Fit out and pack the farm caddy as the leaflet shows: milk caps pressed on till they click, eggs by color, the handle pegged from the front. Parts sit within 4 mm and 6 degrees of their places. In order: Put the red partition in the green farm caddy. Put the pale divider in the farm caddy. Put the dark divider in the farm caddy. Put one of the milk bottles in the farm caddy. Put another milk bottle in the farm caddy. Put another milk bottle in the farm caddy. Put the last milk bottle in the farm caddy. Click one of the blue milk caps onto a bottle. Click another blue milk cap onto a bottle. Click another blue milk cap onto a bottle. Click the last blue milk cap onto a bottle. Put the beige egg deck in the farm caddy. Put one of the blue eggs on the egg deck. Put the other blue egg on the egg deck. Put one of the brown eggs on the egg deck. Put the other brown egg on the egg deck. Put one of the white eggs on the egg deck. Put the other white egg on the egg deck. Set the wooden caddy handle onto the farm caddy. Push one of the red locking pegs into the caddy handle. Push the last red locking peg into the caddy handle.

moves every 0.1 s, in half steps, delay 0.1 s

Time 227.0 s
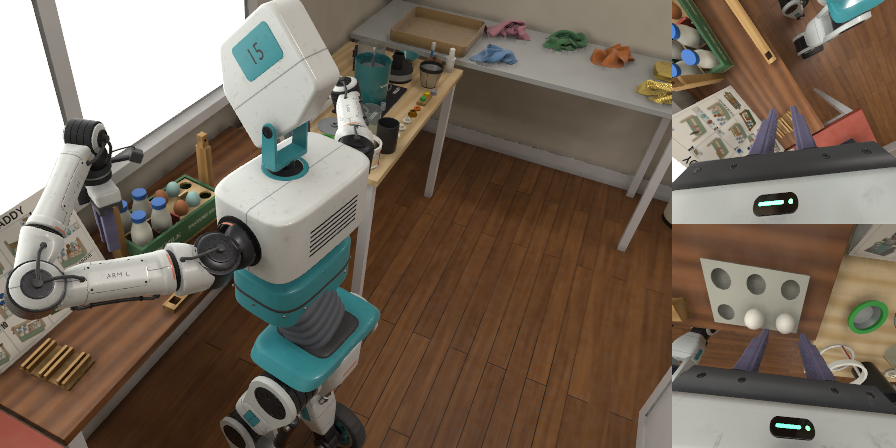C540 R492773686520597489548501588056e523696633 L395716487500600500561500421026e390681419

hold
hold
hold
hold
R498510502
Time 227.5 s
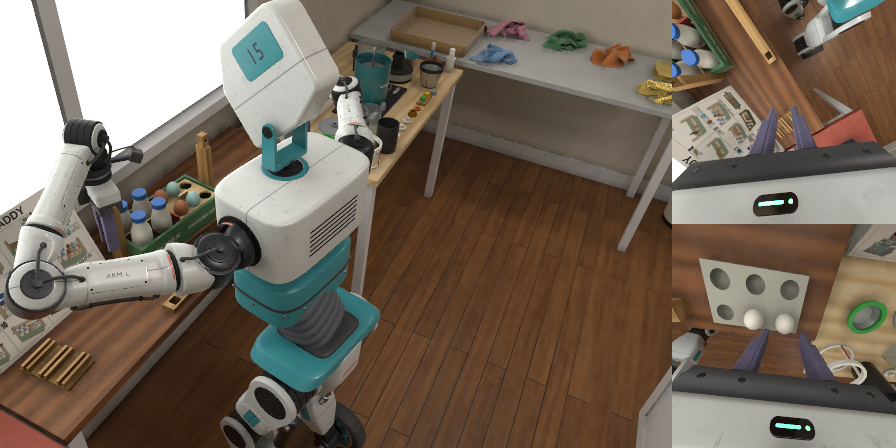C540 R492773686520597489548500588056e523696633 L395716487500600500561500421026e390681419

R498524502
R498534500
R500538500
R498540502
R498538502
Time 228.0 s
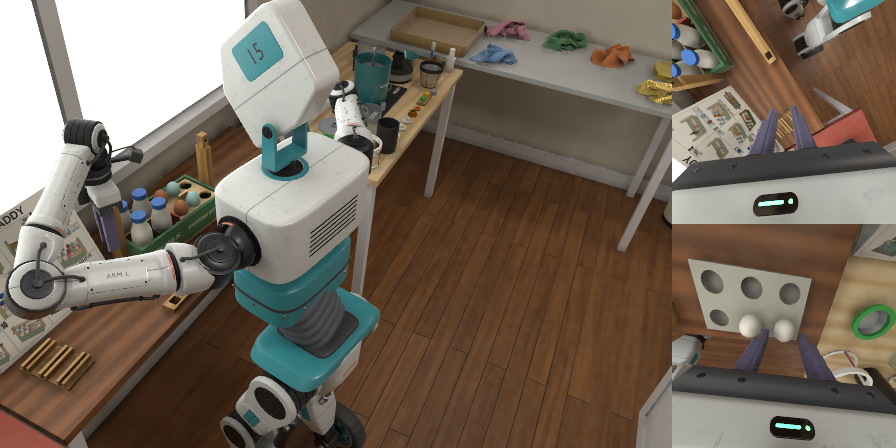C540 R492781686520597489548500588056e522699633 L395716487500600500561500421026e390681419

R500530500
R500518500
hold
R500502500
hold
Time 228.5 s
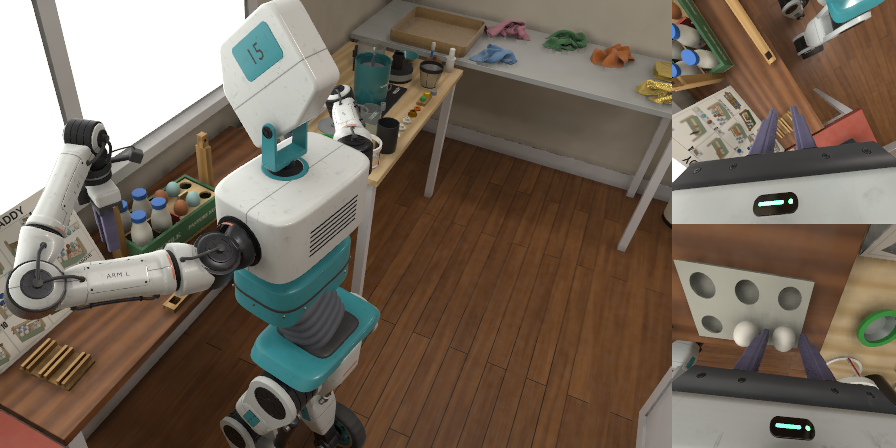C540 R492786686520597489548500588056e520702633 L395716487500600500561500421026e390681419

hold
R500500500500500500484
hold
hold
hold
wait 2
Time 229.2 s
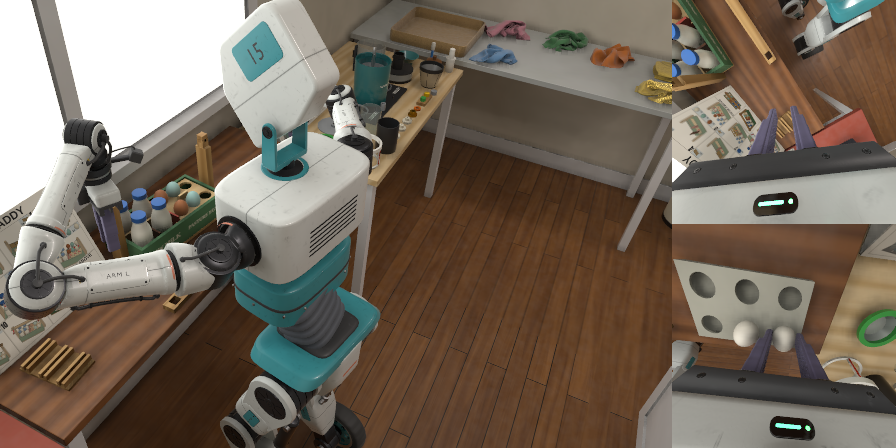C540 R492786686520598489548500588042e520702633 L395716487500600500561500421026e390681419

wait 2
R500480500
R498458500
R488432491500496500500
R472416477500490500500
R451416462500484500500
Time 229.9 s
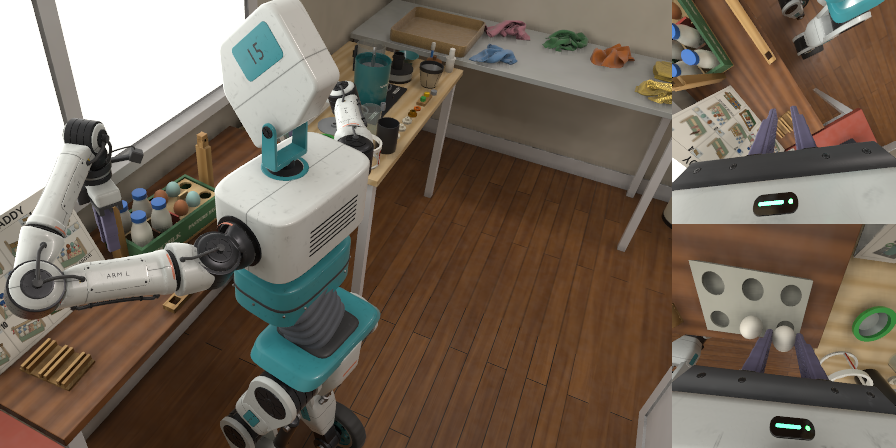C540 R490775685520598490545500589042e523696633 L395716487500600500561500421026e390681419

R432424448498478500500
R419430439498474500500e477460495
R414434436500474500500
R414436436500474498500
R414436436498472500500
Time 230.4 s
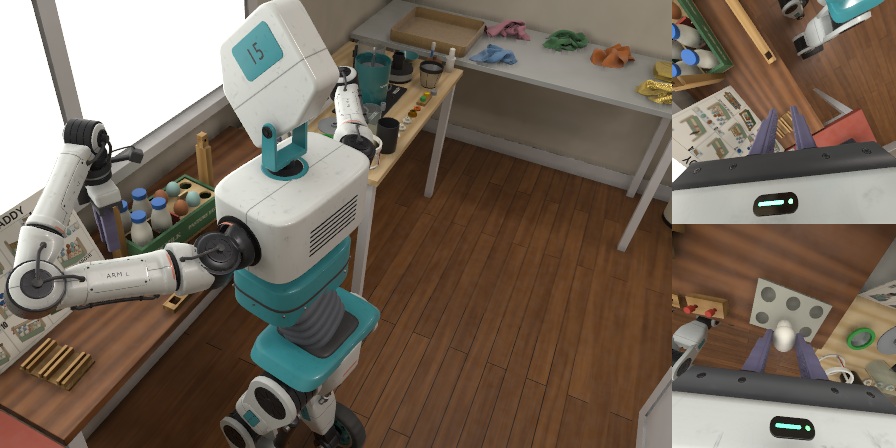C540 R469755669521598495524499597042e517686632 L395716487500600500561500421026e390681419

R412436435498472500500
R412436433498474500500
R412436433498474500500
R414434436500472500500
R414434436500472500500
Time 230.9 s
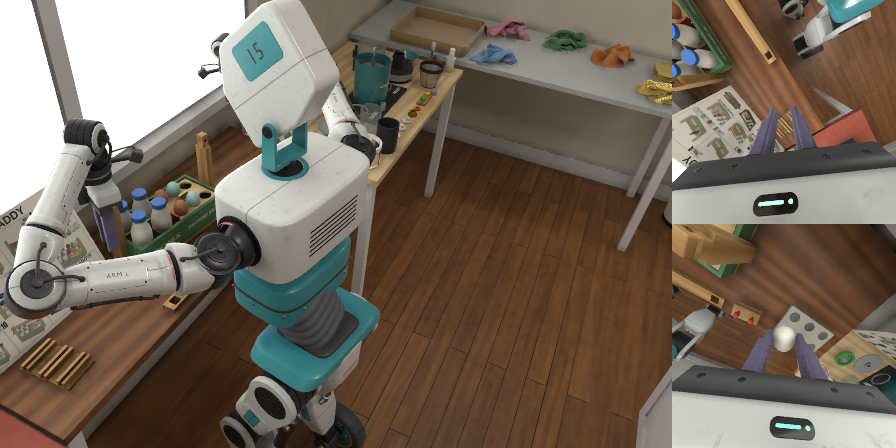C540 R445737651523597501498500600042e498677625 L395716487500600500561500421026e390681419

R412436435500472500500
R410440435500472502500
R410450433500472502500
R412472433500472500500
R415502438500474500500
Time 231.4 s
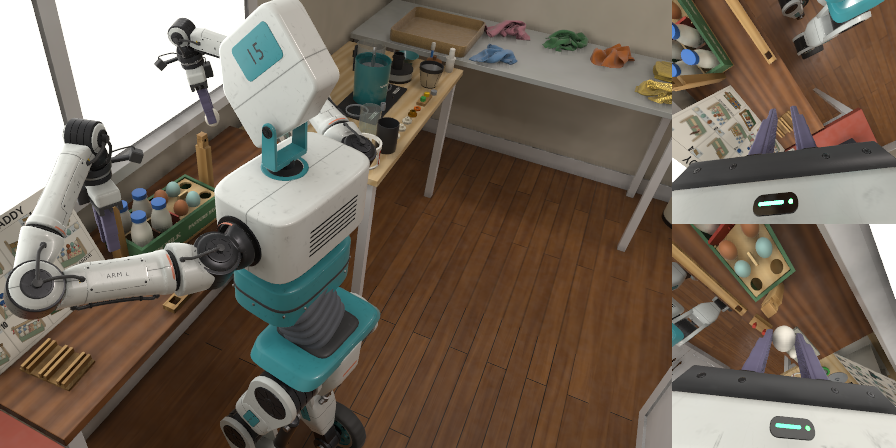C540 R423722634521598506473500596042e479672612 L395716487500600500561500421026e390681419

R429544449500478500500
R449582464502484500500
R468608479502490500500
R480620487500494502500
R486620491500496502500
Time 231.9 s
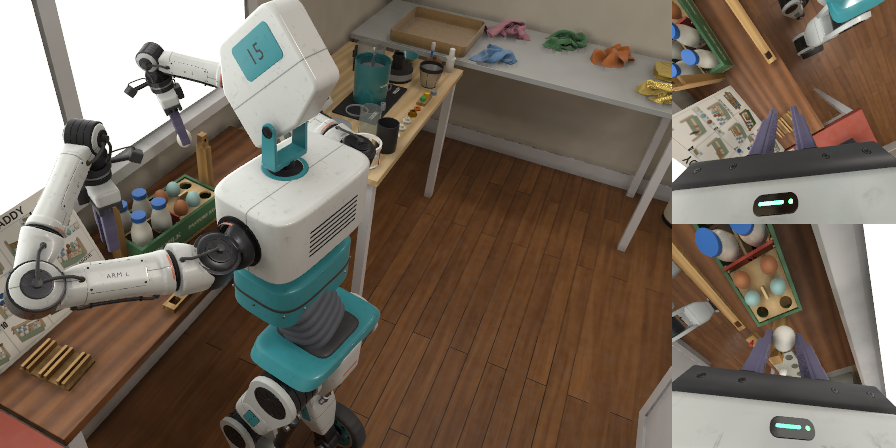C540 R405740622521597510456500590042e465683601 L395716487500600500561500421026e390681419

R490610492
R493582494500498500500
R497552497
R498524500
R500506500500500502500
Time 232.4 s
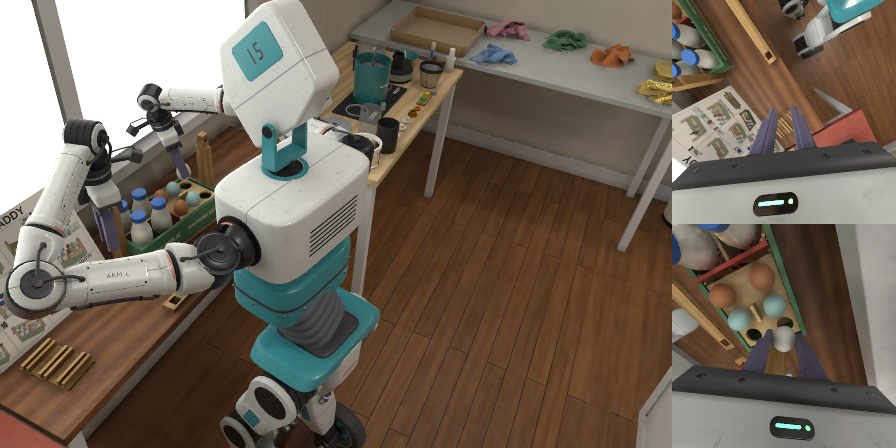C540 R403763620520597510454500589042e464693602 L395716487500600500561500421026e390681419

hold
hold
R500508502
R500518502
R500526502
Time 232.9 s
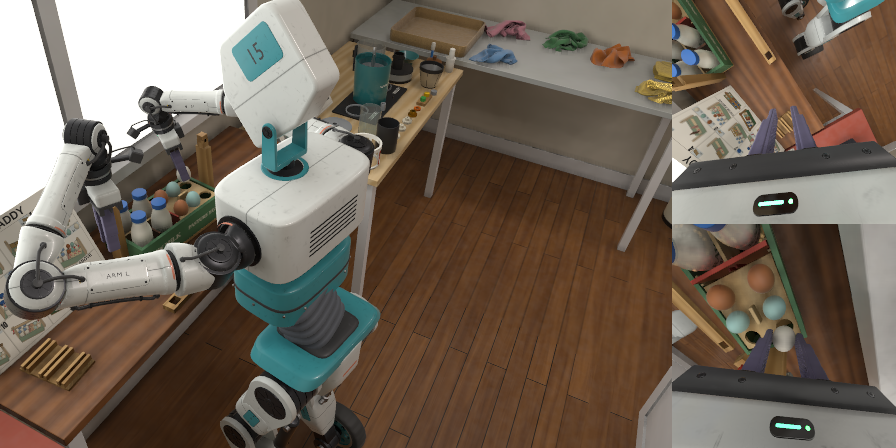C540 R403765620520598510454500589042e464694602 L395716487500600500561500421026e390681419

R500528500
R500522500
R498516500
R498510500
R500506500
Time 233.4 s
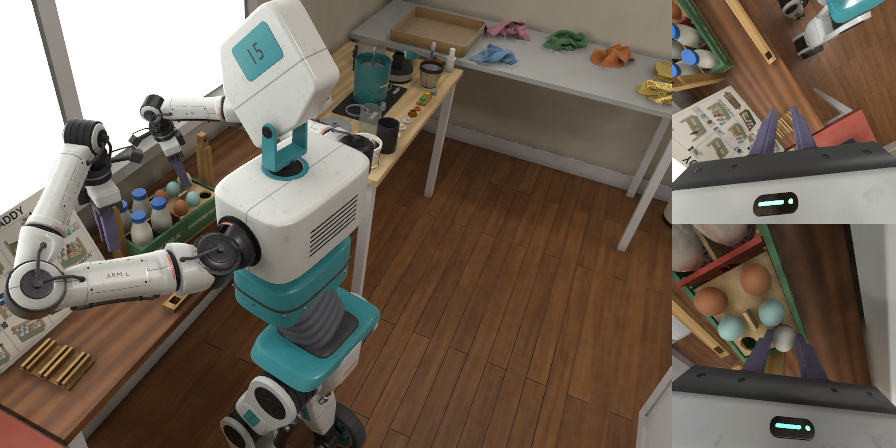C540 R403771620520598510454500589042e464697602 L395716487500600500561500421026e390681419

R500504500
R500502500
hold
hold
R500500500500500500514
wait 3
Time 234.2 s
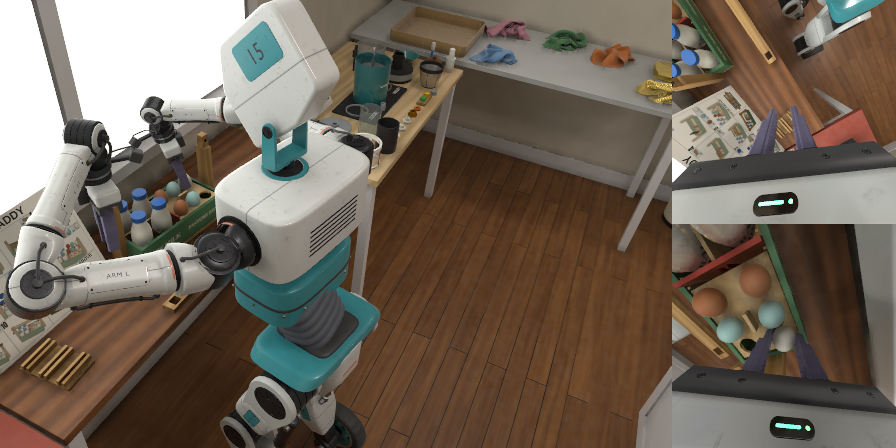C540 R403772620520597510454500589042e464697602 L395716487500600500561500421026e390681419

hold
hold
R500490500
R500474502
R502448502
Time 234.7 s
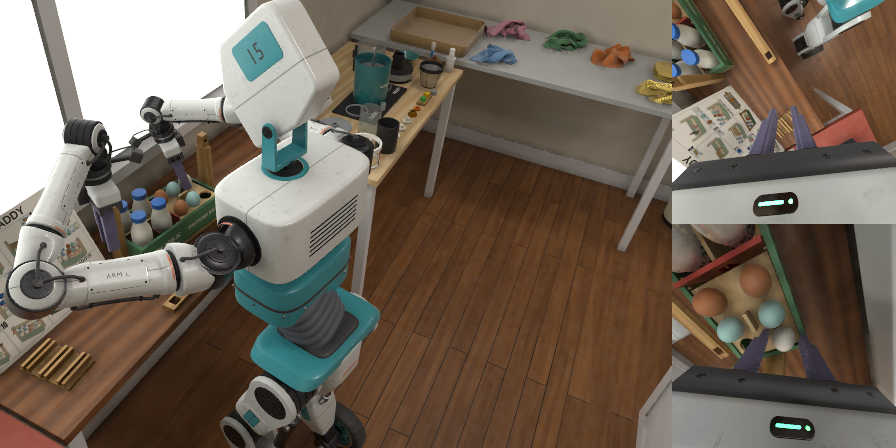C540 R403770620520597510454500589056e464696602 L395716487500600500561500421026e390681419

R505420503500502500500
R511400507500506500500e511444505
R520392513500508500500e515436505
R527390516500510500500e519440508
R534390520500514498500
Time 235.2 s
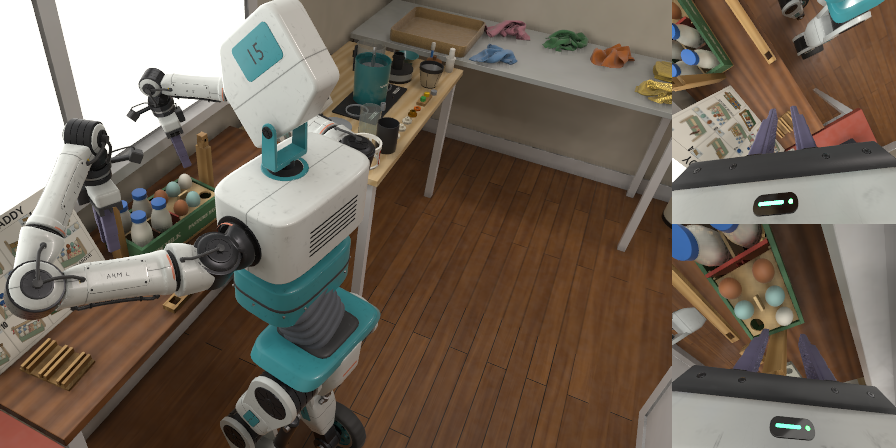C540 R406745623520598510458499591056e468681604 L395717487500600500561500421026e390681419

R545404526498520498500
R558428535498526500500
R572460545500530500500
R582494553500536498500
R588524556498538498500e580494555
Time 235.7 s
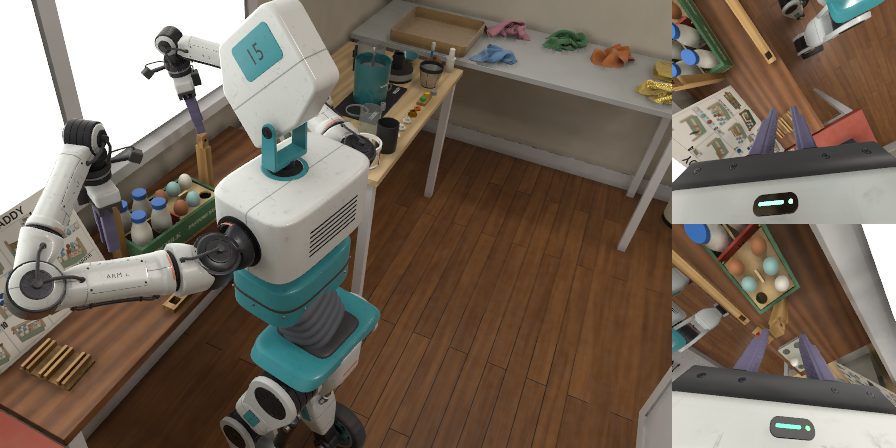C540 R422726632521598505480500598056e482673614 L395716487500600500561500421026e390681419

R586548554498538500500
R585558552500538500500
R583564551500536500500
R583566551500536500500
R582566553500536498500
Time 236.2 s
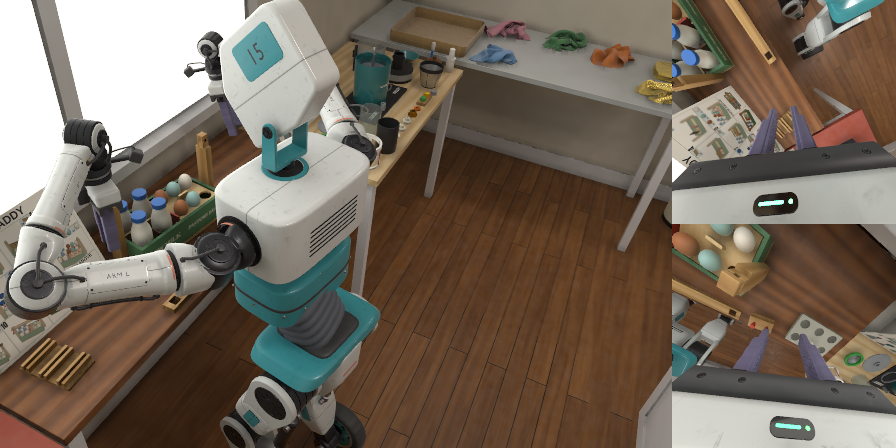C540 R446740647521598496517500599056e505678628 L395716487500600500561500421026e390681419

R580564553498536500500
R580564553498536500500
R582564553500536500500
R582566553502536500500
R577564548500534500500
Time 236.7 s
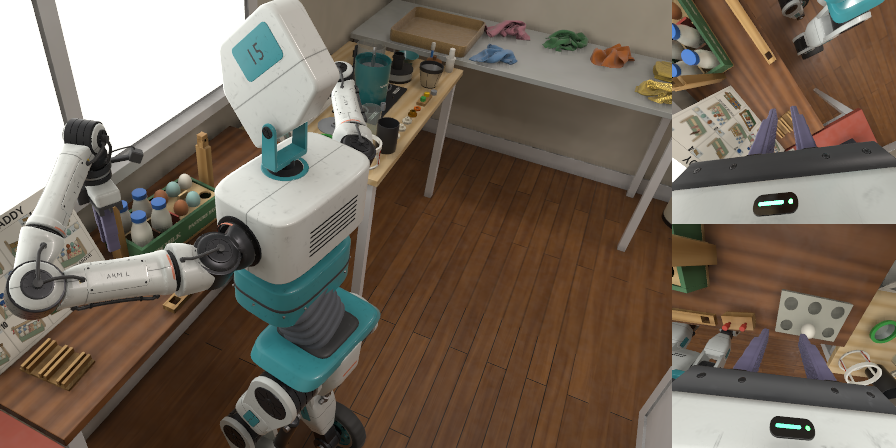C540 R469758662519598488550501587056e522687633 L395716487500600500561500421026e390681419

R568562544500530500500
R552554534502524498500
R532540521502514498500
R516522512500506500500
R505508505
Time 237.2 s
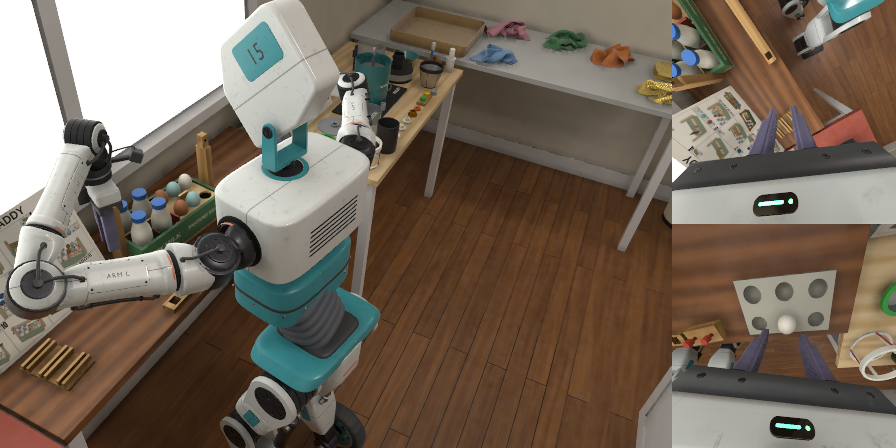C540 R483773671516597485568500573056e528693633 L395716487500600500561500421026e390681419

R500502500
hold
hold
R500510498
R500524498500502500500
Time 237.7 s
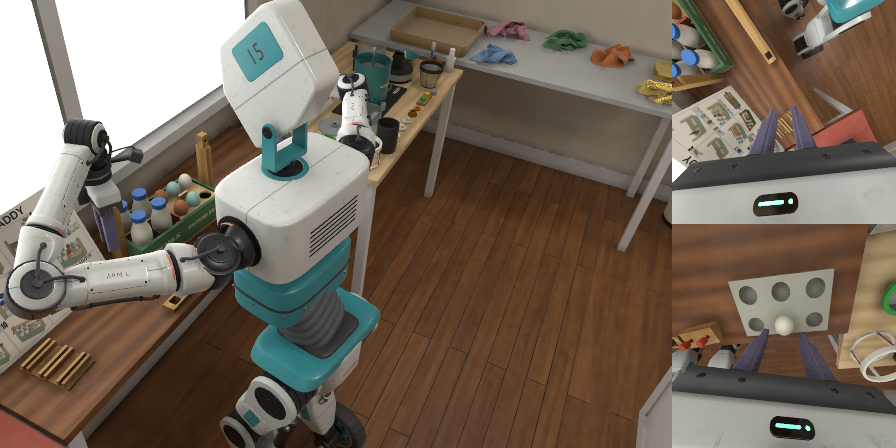C540 R484773671516597484568500573056e528693633 L395716487500600500561500421026e390681419

R500534498
R500538498
R500538500502500500500
R500536500
R500528500
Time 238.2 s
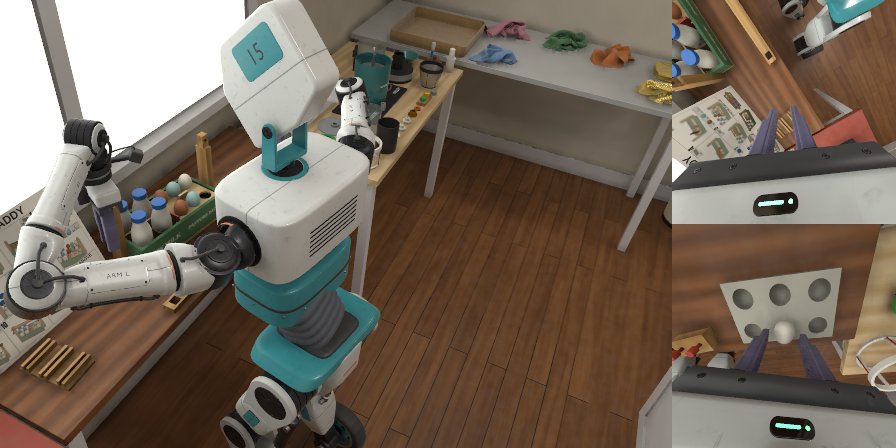C540 R484783671516598485569500573056e527697633 L395716487500600500561500421026e390681419

R500518500
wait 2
R500500500
hold
R500500500500500500484
hold
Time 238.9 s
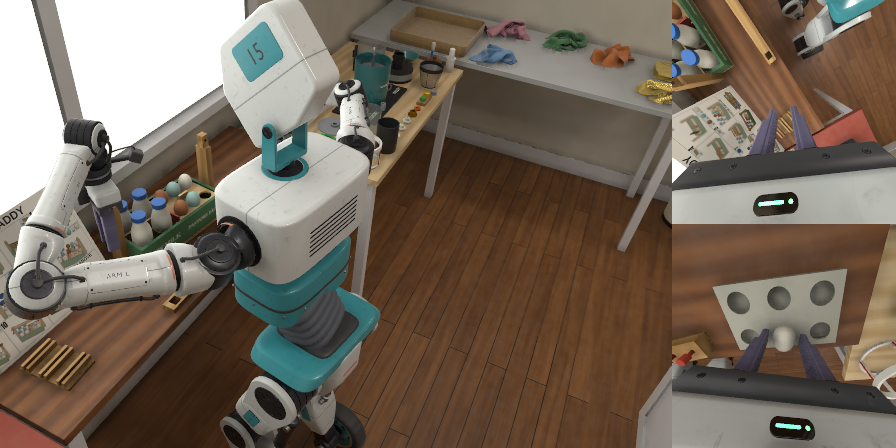C540 R484786671516598485569500573056e527698633 L395716487500600500561500421026e390681419

hold
hold
hold
hold
R500482500
R498462498
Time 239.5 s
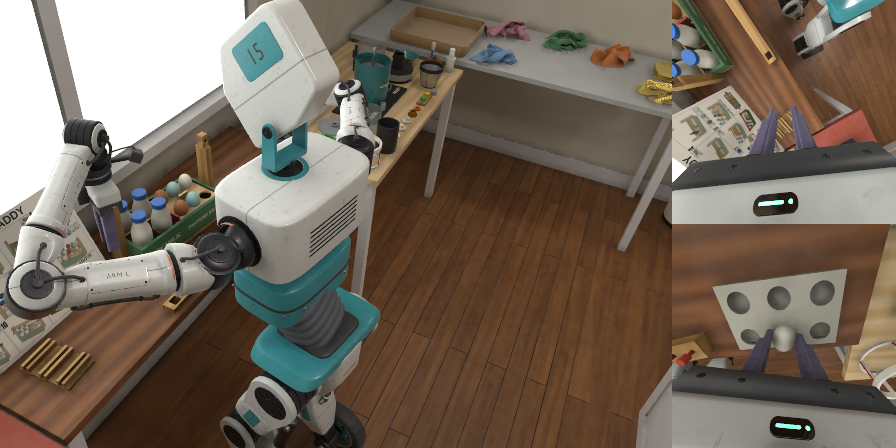C540 R484786671516598485569500573042e527698633 L395716487500600500561500421026e390681419

R490436492500494500500
R482418482500486500500
R463416463500474500500
R447424445498462498500e482464496
R434430436498456498500e468462495
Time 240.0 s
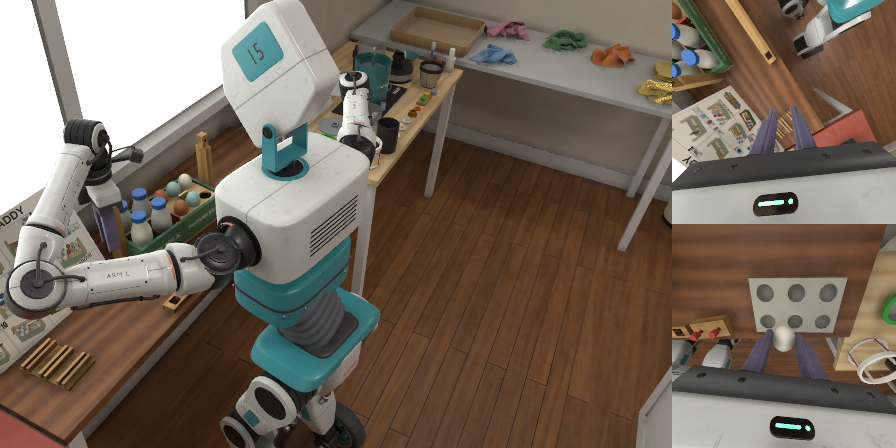C540 R476765663519598489553500585042e527689633 L395716487500600500561500421026e390681419

R431432431500452500500e462464496
R429434431500450500500
R429434431498452500500
R428434429498452500500
R428434429498452500500
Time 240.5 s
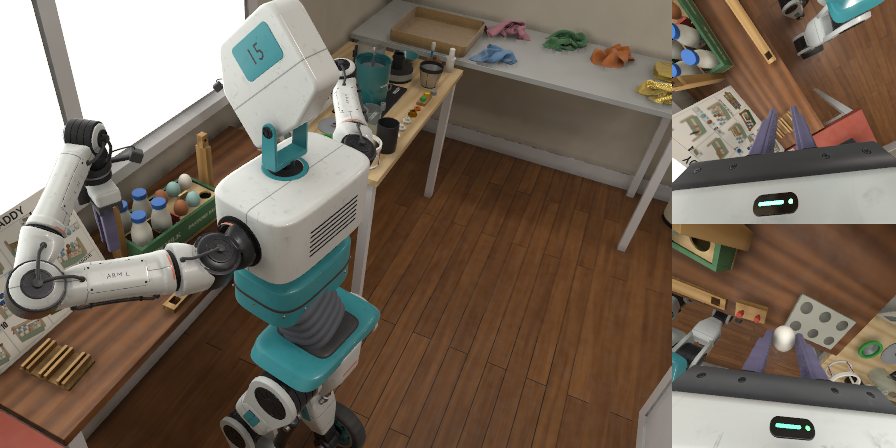C540 R456746644522598499509499600042e515680630 L395716487500600500561500421026e390681419

R427434431498452500500
R427436431500452500500
R427438431500450500500e435454463
R425442430498450500500e435446453
R426458428498450500500e435462453
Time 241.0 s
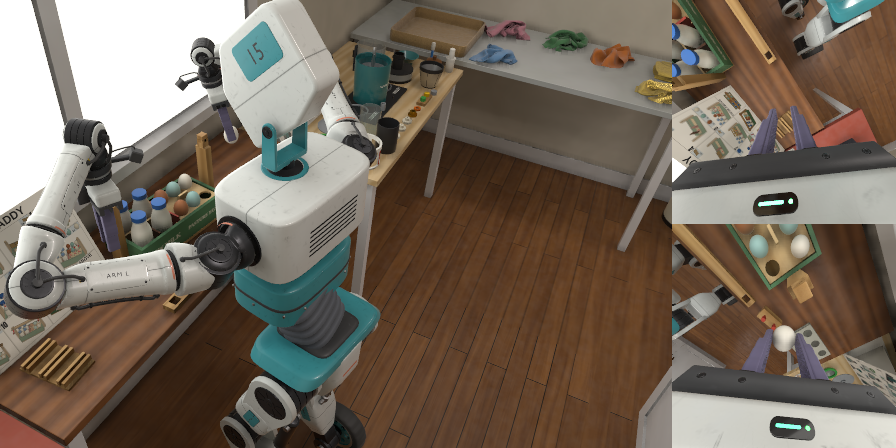C540 R436728624521597509462500592042e496668621 L395716487500600500561500421026e390681419

R427484431500452502500
R439524443500460502500
R456562457500472500500
R475592476500484500500
R488610489500492502500
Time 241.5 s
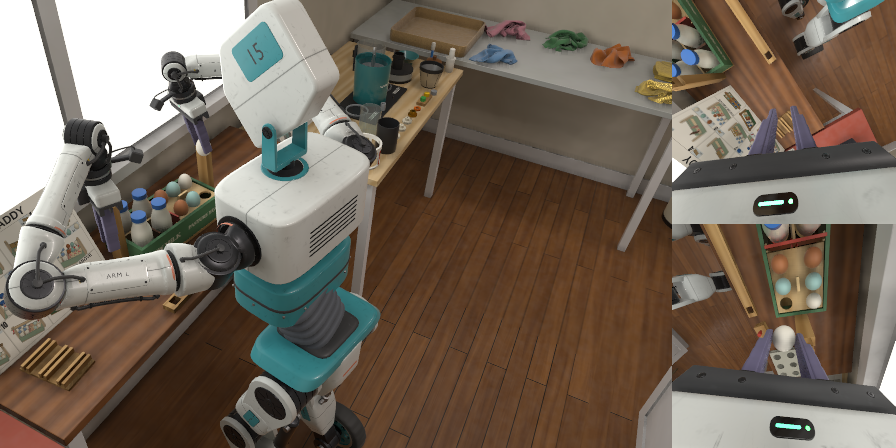C540 R421738610517597515434500575042e483672615 L395716487500600500561500421026e390681419

R497614495
R498604498
R498578500
R498550500500498500500e498518502
R500522500e498504500
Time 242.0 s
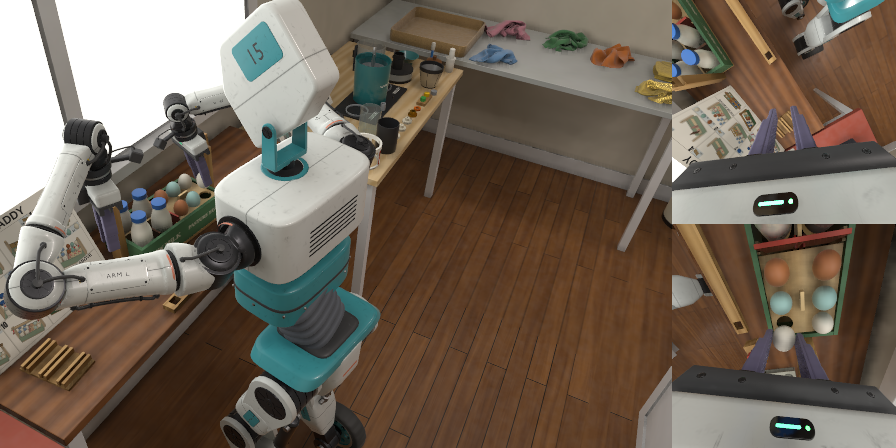C540 R421762610517597515433500574042e481682617 L395716487500600500561500421026e390681419

hold
R500500500
hold
R500500500
R500508500
R500516500
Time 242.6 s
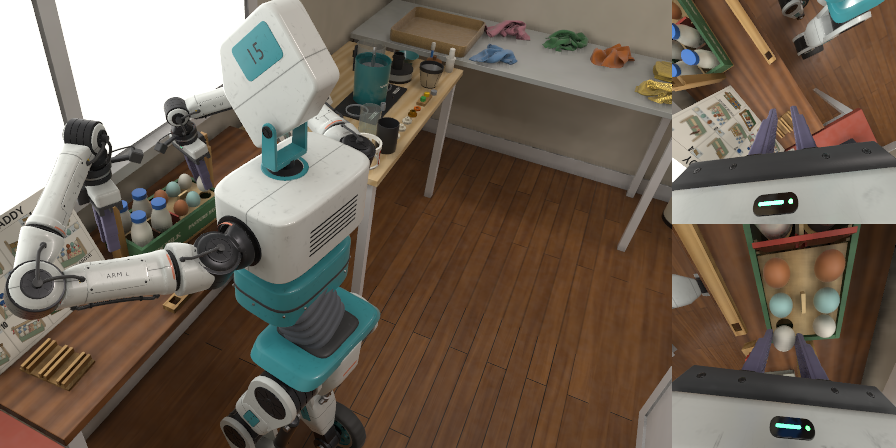C540 R420764610516598515432500574042e481683617 L395716487500600500561500421026e390681419

R500526500
R498528498
R500524498
R500516500
R500510500
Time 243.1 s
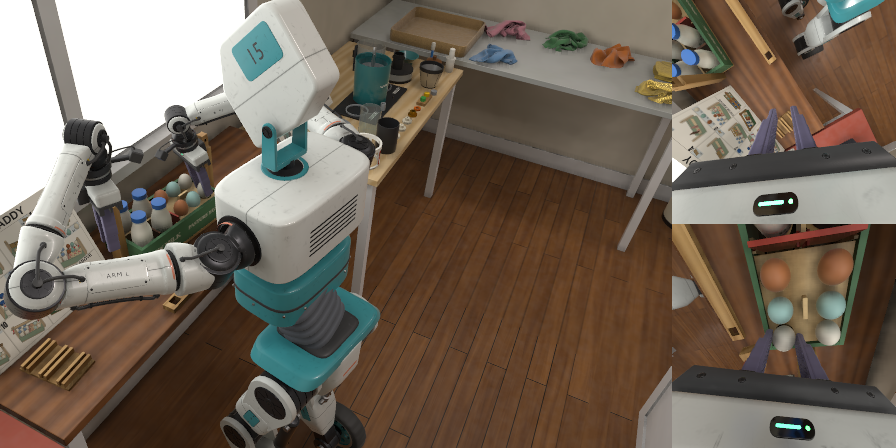C540 R421770609516597515432500574042e480686617 L395716487500600500561500421026e390681419

R500506500
R500504500
hold
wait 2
R500500498500500500512
hold
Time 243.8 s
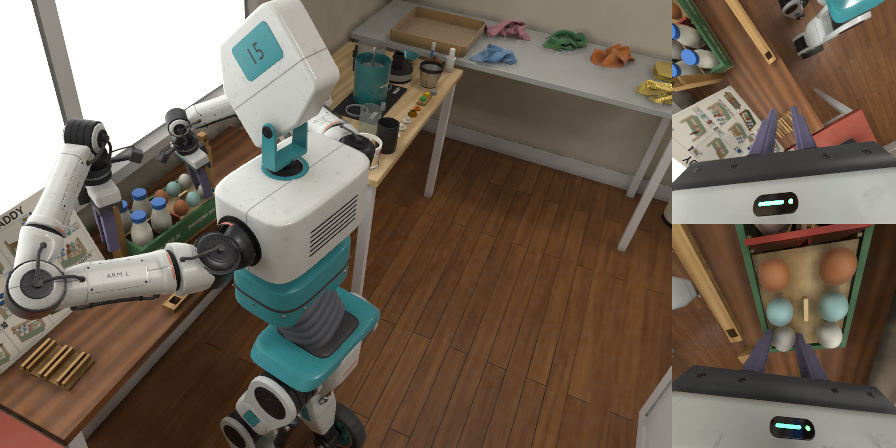C540 R420772610516597515432500574042e480687617 L395716487500600500561500421026e390681419

hold
hold
R500492502
R500480502
R500460500
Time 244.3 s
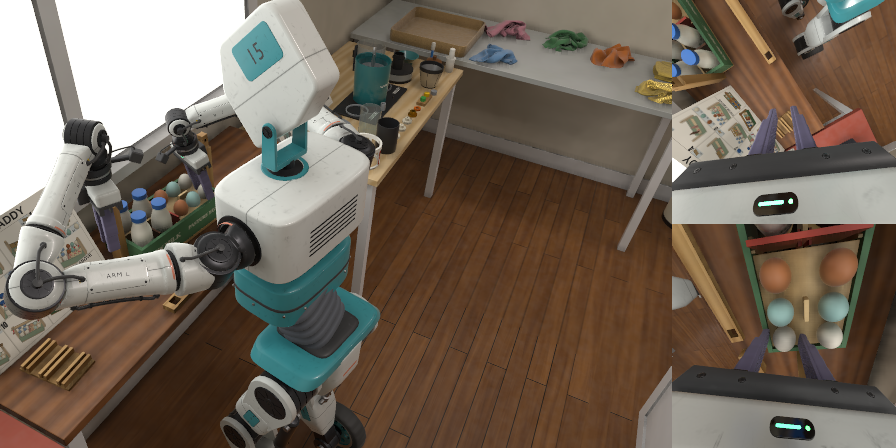C540 R420771609516597515432500574054e480687617 L395716487500600500561500421026e390681419

R500442492498500502500
R503442476498496502500
R506456456497492503500
R507476432495490503500
R507498413495488505500
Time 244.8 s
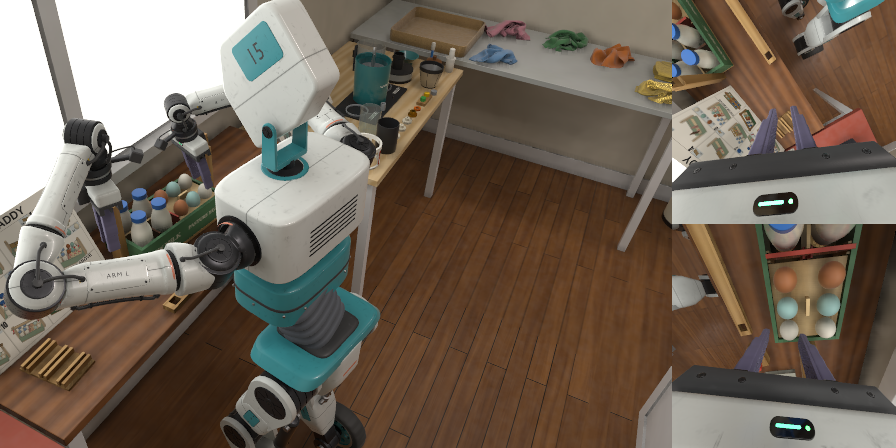C540 R421757602513598514429499571054e482679617 L395716487500600500561500421026e390681419

R507512405492486507500e488494489
R509522404493484505500
R511530404493484505500
R511536406491486504500
R508540410491486504500
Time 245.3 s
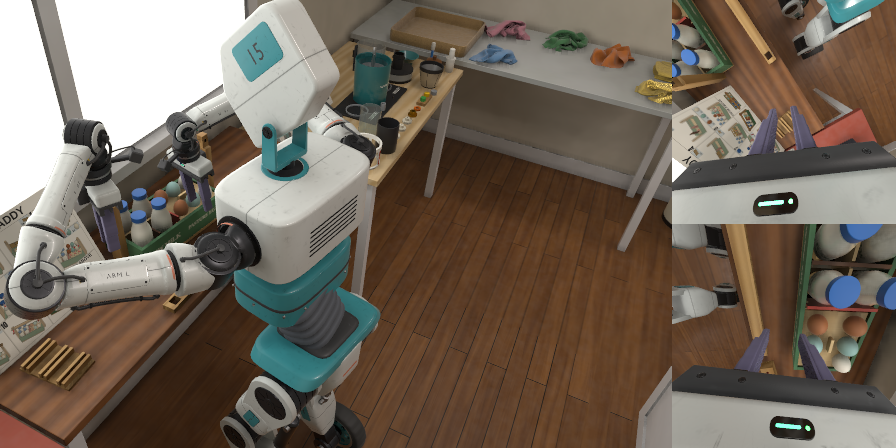C540 R424763576507599510420499560054e477680613 L395716487500600500561500421026e390681419

R508544410491486504500
R508546410492486507500
R510546408492486507500
R508544416491488504500
R508544428491490502500
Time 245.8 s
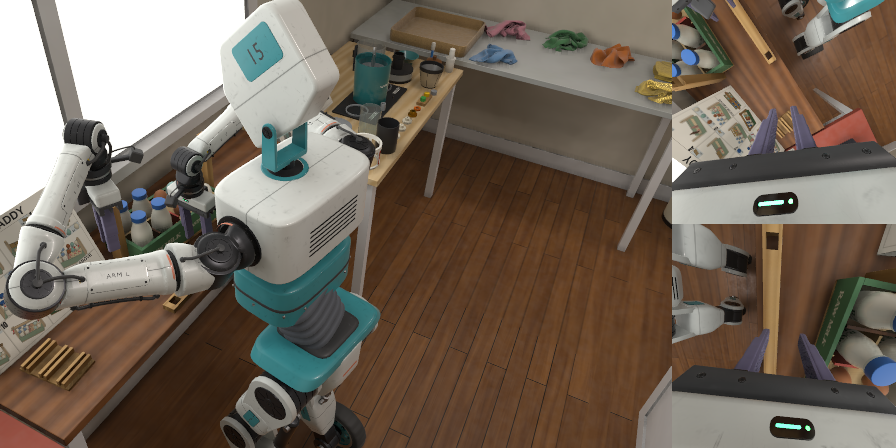C540 R426775551501600503413499549054e468688606 L395716487500600500561500421026e390681419

R506540446495492503500
R503530466498494502500
R502518482
hold
hold
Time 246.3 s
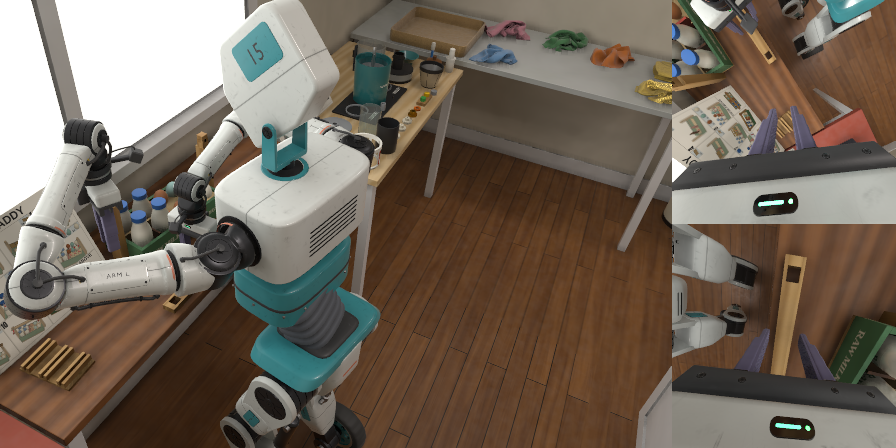C540 R427783540500600500410500544054e464692601 L395716487500600500561500421026e390681419

hold
hold
R498512502
R498526502
R498538500
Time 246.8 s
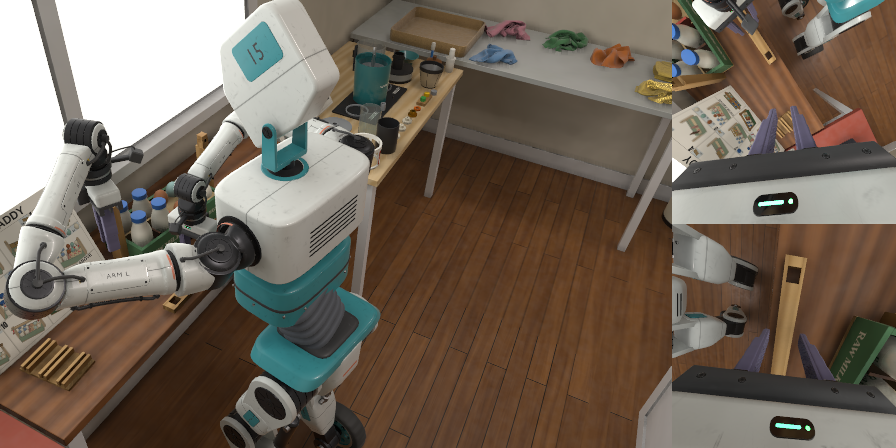C540 R427785540500600500410500544054e463694601 L395716487500600500561500421026e390681419

R498544500e495520495
R498534500498498502500e497514497
R500518500
R500508500500500500500
R500502500
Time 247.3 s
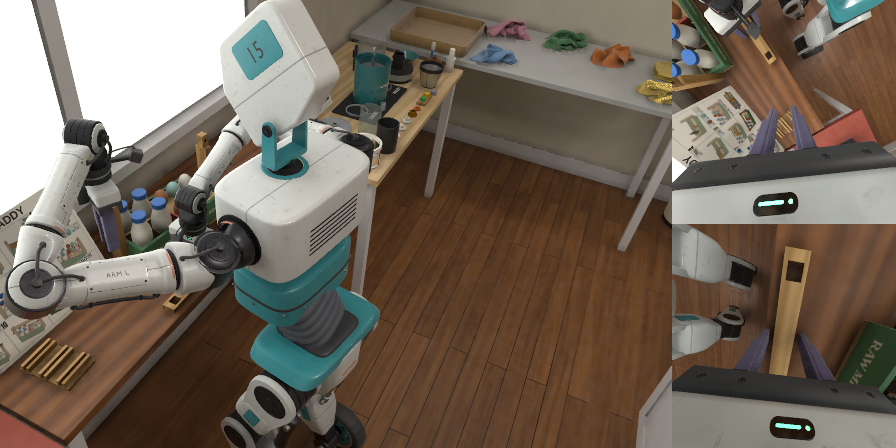C540 R427793540500600499410500543054e463697600 L395716487500600500561500421026e390681419

hold
hold
R500500500500500500460
R500500500500500500460
R500500500500500500460
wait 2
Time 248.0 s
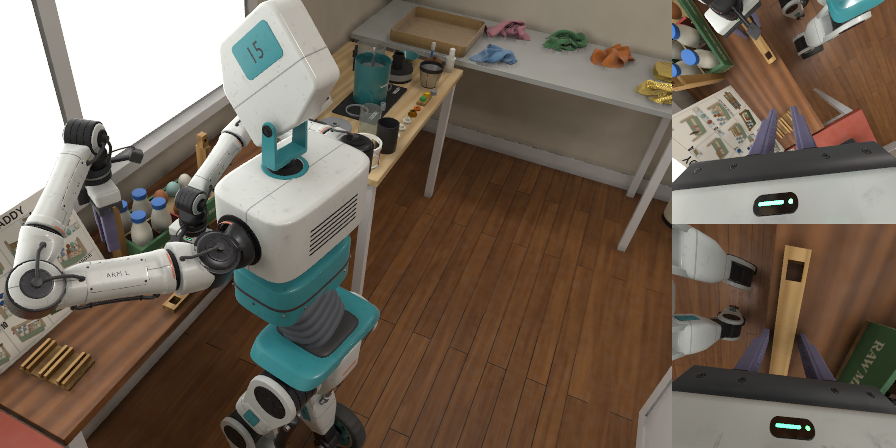C540 R427793540500600499410500544035e463698600 L395716487500600500561500421026e390681419

R500500500500500500464
hold
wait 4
R500484500
R498466502
R490444510
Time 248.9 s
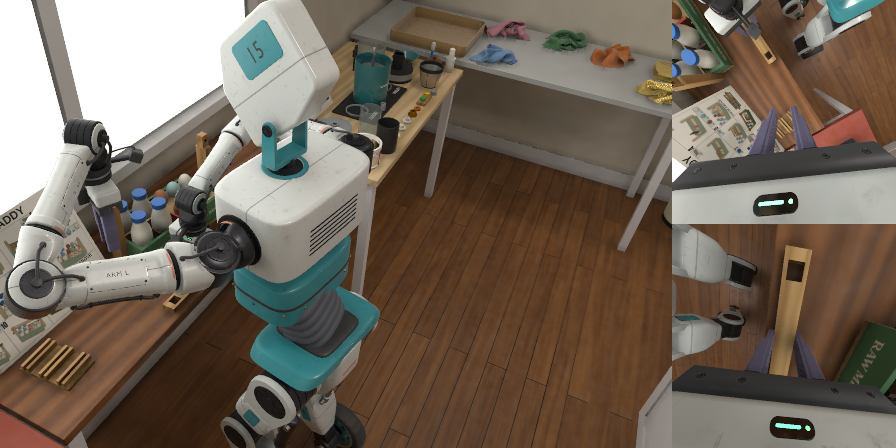C540 R427792540500600499410500543035e463697600 L395717487500600500561500421026e390681419

R480426516502502500500
R470416526
R462412533500504500500
R457412536
R457414536500504498500
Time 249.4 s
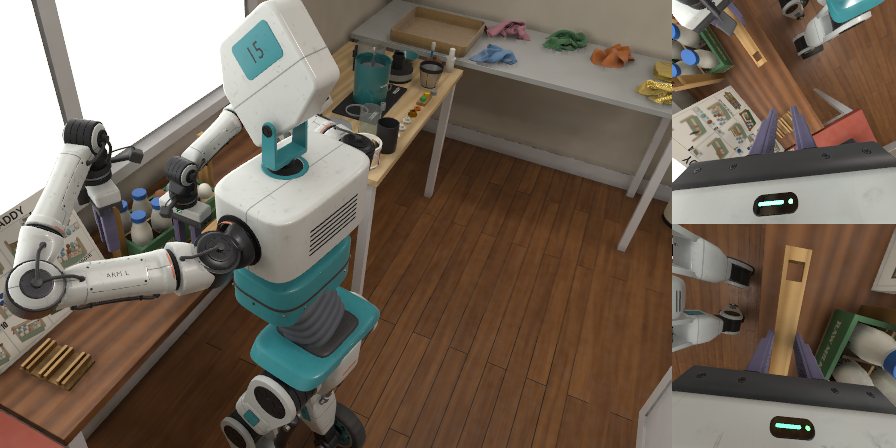C540 R419770546499600499411500546035e467685604 L395716487500600500561500421026e390681419

R457414538
R455414537502504500500
R455414537
R455414535502504500500
R455414535
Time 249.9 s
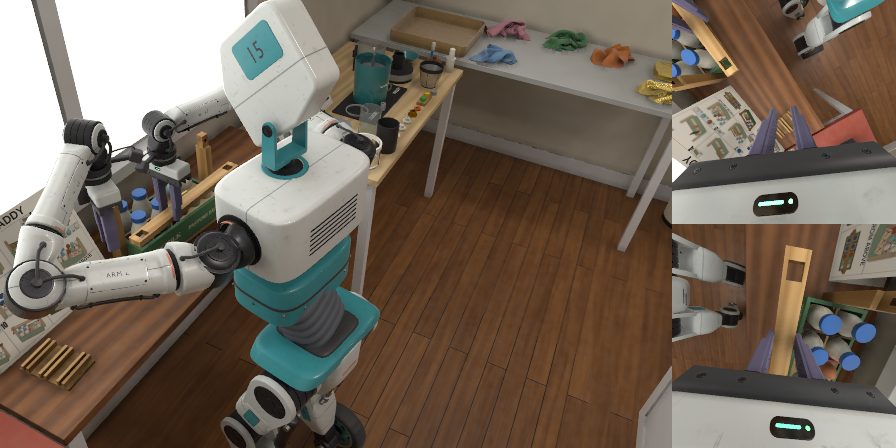C540 R407745557500600499412500548035e467676601 L395716487500600500561500421026e390681419

R455416537502504500500
R452424541
R447440544502504500500
R445466545502506502500
R448492542
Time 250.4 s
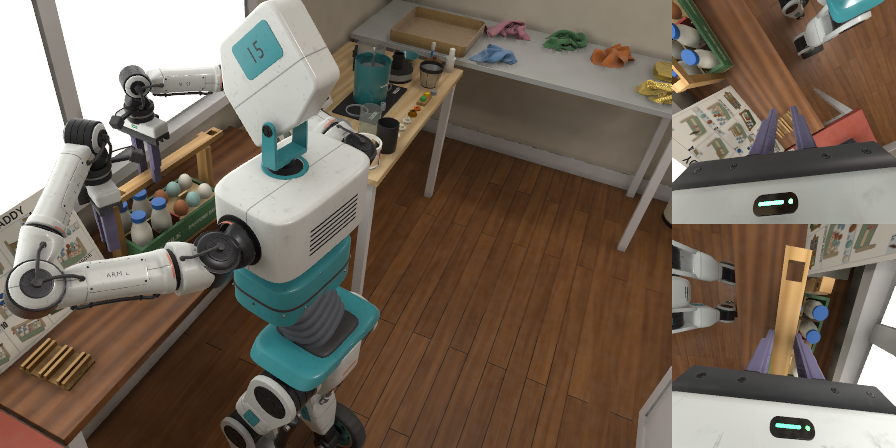C540 R393725568500600499414501552035e463671591 L395716487500600500561500421026e390681419

R464508533502504500500
R479512520
R490508508
hold
R500502500
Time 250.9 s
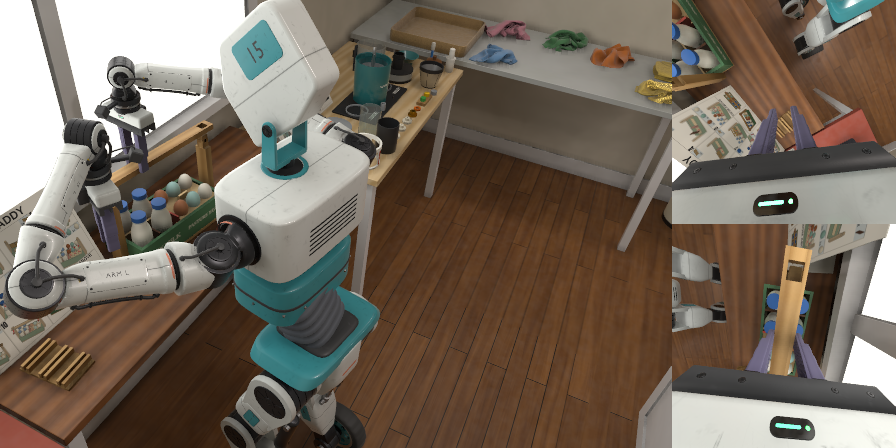C540 R386727574499600499415500553035e459673587 L395716487500600500561500421026e390681419

hold
hold
hold
R496500501502500490500
R496500501501500486500
